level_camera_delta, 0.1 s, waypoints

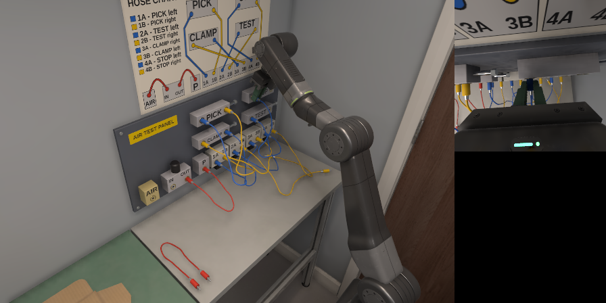R 108 481 1046, -29 91 29, 71 0 70, 12. Base. Camera 804, 0 57 82, 100 0 0

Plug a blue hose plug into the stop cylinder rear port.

R500500500500500500516 B500500500
